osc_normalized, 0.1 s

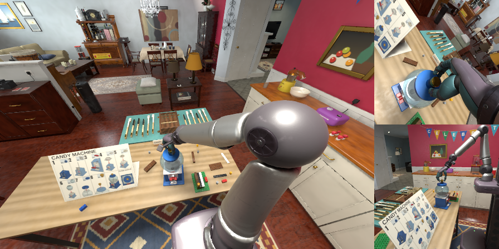R 464 145 283, 0 0 -100, 88 47 0, 38, tips 15 20 125, 24 73 126, 6 74 125, -10 41 64, -22 40 58. Base. Camera 24 137 853, 73 -15 -66, -20 -98 0

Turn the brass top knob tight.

[0.000, 0.006, 0.017, 0.000, 0.000, 0.000, 0.20, 0.000, 0.000, 0.000, 0.000, 0.000, 0.000, 0.000, 0.000, 0.000, 0.000, -0.006, 0.003, 0.000, 0.000, 0.000, 0.000, 0.000, 0.000]
